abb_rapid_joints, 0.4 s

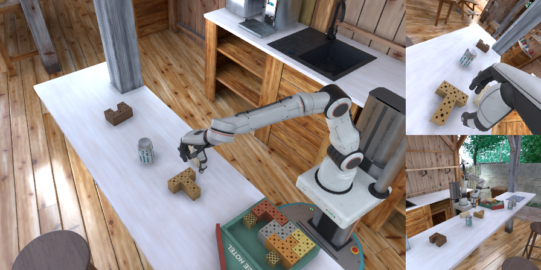R joints 15 21 78 -60 83 53, 650 -280 133, -1 1 -100, 12 -99 -1, 65, tips 21 23 176, 34 110 178, 9 110 178, -14 57 94, -30 55 85. Torso joints 514. Base. Camera 1121 486 1133, -40 -61 -69, -84 55 1
MoveAbsJ [15.5,20.9,77.9,-59.6,83.0,52.6], vmax, fine, tool0;
g_MoveTo 65.4;
Set_thumb [20.9,22.9,176.5];
Set_index [33.6,109.7,177.5];
Set_middle [8.9,109.5,178.0];
Set_ring [-13.8,56.9,94.2];
Set_little [-30.1,55.1,85.0];
Set_torso [513.9];
Set_base [0.0,0.0,0.0];

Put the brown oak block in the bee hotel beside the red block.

MoveAbsJ [17.9,23.7,77.1,-58.3,78.0,54.1], vmax, fine, tool0;
Set_thumb [21.0,22.7,176.5];
Set_index [33.5,109.8,177.5];
Set_middle [8.9,109.2,177.9];
Set_ring [-13.9,56.9,94.1];
Set_little [-29.7,55.0,85.0];
Set_base [0.0,-0.2,0.0];
